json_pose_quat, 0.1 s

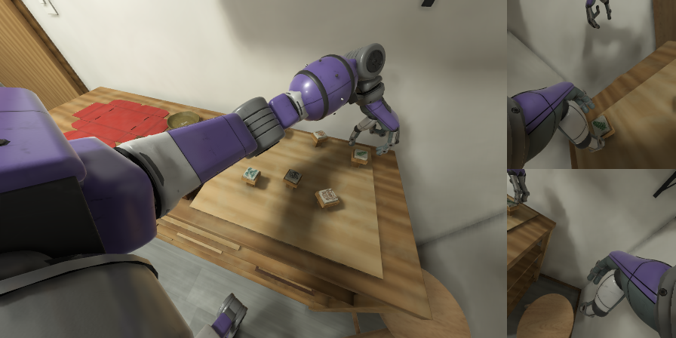R 550 -371 951, 0 0 -100, 99 17 0, 46, tips 15 16 124, 23 77 125, 6 77 125, -10 40 66. L 662 42 893, 0 0 -100, -29 96 0, 59, tips 15 -10 125, 24 -84 125, 6 -84 126, -10 -40 66. Base. Head 41 50. Camera 166 50 1229, 49 42 -77, 65 -76 0
{"right": {"position": [0.550, -0.371, 0.951], "rotation": [0.001, -0.644, -0.765, 0.001], "gripper": 0.046, "thumb": [0.015, 0.016, 0.124], "index": [0.023, 0.077, 0.125], "middle": [0.006, 0.077, 0.125], "ring": [-0.010, 0.040, 0.066]}, "left": {"position": [0.662, 0.042, 0.893], "rotation": [0.002, -0.145, 0.989, 0.000], "gripper": 0.059, "thumb": [0.015, -0.010, 0.125], "index": [0.024, -0.084, 0.125], "middle": [0.006, -0.084, 0.126], "ring": [-0.010, -0.040, 0.066]}, "base": [0.000, 0.000, 0.000], "head": [0.714, 0.874]}

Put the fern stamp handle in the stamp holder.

{"right": {"position": [0.550, -0.371, 0.952], "rotation": [0.001, -0.645, -0.764, 0.000], "gripper": 0.047, "index": [0.023, 0.076, 0.125]}, "left": {"position": [0.661, 0.040, 0.874], "thumb": [0.015, -0.009, 0.124], "ring": [-0.010, -0.040, 0.067]}}
